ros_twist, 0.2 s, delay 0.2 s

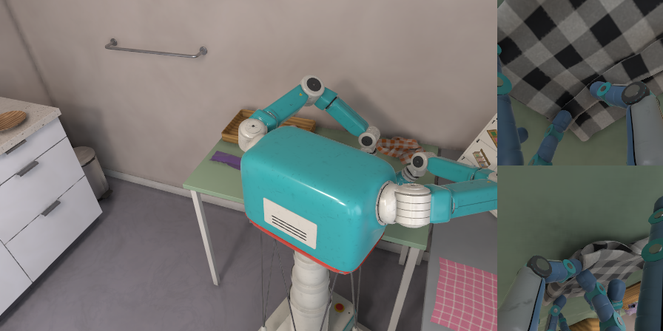R 377 -98 32, -18 45 -87, -45 75 48, 0, tips 0 -7 120, 85 0 117, 0 4 118, -75 0 122. L 401 -6 28, -9 -12 -99, -82 58 0, 31, tips 0 22 123, 93 0 111, 0 -22 123, -92 0 112. Base. Camera -735 -468 1095, 55 55 -62, 65 -75 -9

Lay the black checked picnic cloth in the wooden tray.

right_twist: {linear: {x: 0.000, y: 0.000, z: 0.000}, angular: {x: 0.00, y: 0.00, z: 0.00}}
right_gripper: {position: 0.000}
right_thumb: {thumb_x: 0.000, thumb_y: 0.000, thumb_z: 0.000}
right_index: {index_x: 0.000, index_y: 0.000, index_z: 0.000}
right_middle: {middle_x: 0.000, middle_y: 0.000, middle_z: 0.000}
right_ring: {ring_x: 0.000, ring_y: 0.000, ring_z: 0.000}
left_twist: {linear: {x: 0.002, y: 0.000, z: -0.005}, angular: {x: 0.00, y: 0.00, z: 0.00}}
left_gripper: {position: 0.032}
left_thumb: {thumb_x: 0.000, thumb_y: 0.000, thumb_z: 0.000}
left_index: {index_x: 0.000, index_y: 0.000, index_z: 0.000}
left_middle: {middle_x: 0.000, middle_y: 0.000, middle_z: 0.000}
left_ring: {ring_x: 0.000, ring_y: 0.000, ring_z: 0.000}
cmd_vel: {linear: {x: 0.000, y: 0.000}, angular: {z: 0.00}}
